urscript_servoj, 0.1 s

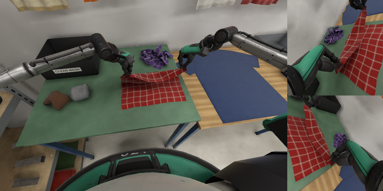R joints 50 67 -54 98 82 -53 -14, 513 -287 1016, 1 -1 -100, 79 61 0, 0, tips 15 41 125, 24 49 125, 6 53 126, -10 43 57, -21 41 52. L joints 74 32 -84 95 57 -55 30, 518 1 1009, 0 0 -100, -79 62 0, 0, tips 15 -36 126, 23 -49 125, 6 -50 126, -10 -43 56, -22 -42 51. Torso joints 377. Base. Head -9 54. Camera 80 -11 1423, 56 -9 -83, -15 -99 0
servoj([0.8673, 1.1617, -0.9379, 1.7072, 1.4335, -0.9258, -0.2441]) # right
rq_move(255) # right
set_thumb([0.015, 0.041, 0.125]) # right
set_index([0.024, 0.049, 0.125]) # right
set_middle([0.006, 0.053, 0.126]) # right
set_ring([-0.010, 0.043, 0.057]) # right
set_little([-0.021, 0.041, 0.052]) # right
servoj([1.2836, 0.5667, -1.4671, 1.6635, 0.9923, -0.9540, 0.5309]) # left
rq_move(255) # left
set_thumb([0.015, -0.036, 0.126]) # left
set_index([0.023, -0.049, 0.125]) # left
set_middle([0.006, -0.050, 0.126]) # left
set_ring([-0.010, -0.043, 0.056]) # left
set_little([-0.022, -0.042, 0.051]) # left
set_torso([0.377])
set_base([0.000, 0.000, 0.0000])
set_head([-0.1504, 0.9501])

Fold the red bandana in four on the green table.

servoj([0.7907, 1.2343, -0.9479, 1.7949, 1.4218, -0.8472, -0.2140]) # right
set_thumb([0.016, 0.051, 0.122]) # right
set_index([0.022, 0.044, 0.124]) # right
set_middle([0.006, 0.049, 0.124]) # right
set_little([-0.021, 0.041, 0.053]) # right
servoj([1.2391, 0.6073, -1.4840, 1.7471, 0.9187, -0.9486, 0.5957]) # left
rq_move(254) # left
set_thumb([0.016, -0.050, 0.122]) # left
set_index([0.022, -0.044, 0.124]) # left
set_middle([0.006, -0.043, 0.123]) # left
set_base([0.000, 0.000, 0.0001])
